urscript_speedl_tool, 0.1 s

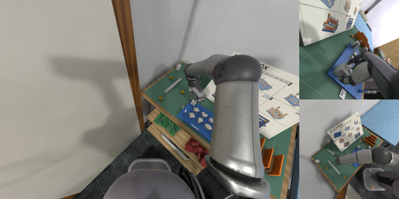R 290 512 364, -1 100 -2, 67 -1 -74, 25, tips 12 13 104, 12 66 105, 5 36 60, -8 34 55. Base. Head 0 54. Camera 1350, 0 81 58, 100 0 0

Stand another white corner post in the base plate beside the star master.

speedl(in_tool([0.000, 0.000, 0.000, 0.00, 0.00, 0.00]), a=5)
rq_move(177)
set_thumb([0.000, 0.000, 0.000])
set_index([0.000, 0.000, 0.000])
set_middle([0.000, 0.006, 0.028])
set_ring([0.000, 0.000, 0.000])
set_base([0.000, 0.000, 0.00])
set_head([0.00, 0.00])
